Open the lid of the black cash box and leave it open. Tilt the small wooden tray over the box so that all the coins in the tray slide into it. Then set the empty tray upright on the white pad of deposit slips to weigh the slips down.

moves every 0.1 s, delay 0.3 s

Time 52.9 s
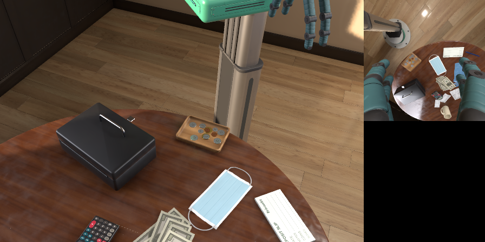C545 R569601432500600500535500406126t518426647i518574647m482574647r482426647e546507497

hold
R493504502499501500500
R483511504498504499500
R468520508497507499500
R455528511495510499500
R447533514494512499500
R446534514494513499500
R446534514494514499500
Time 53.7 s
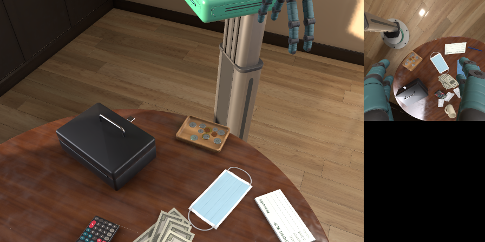C545 R557609435501600495526495404126t518426647i518574647m482574647r482426647e540505499

R446535514494514499500
R446535514493515500500
R446534514493515501500
R447534514494516501500
R446535514494516501500
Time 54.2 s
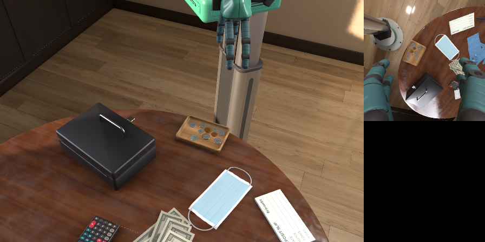C545 R532625441501599486505486401126t518426647i518574647m482574647r482426647e531504498

R446535514493516502500
R445535514493516502500
R445535514494516502500
R444535514494516502500
R445535513494516503500
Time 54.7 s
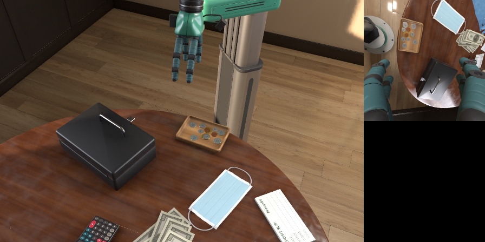C545 R505642448494597475478474406126t518426647i518574647m482574647r482426647e517510490

R446535514494516504500
R446535514495515504500
R446535513495515504500
R453531511495513504500
R463524509496510504500
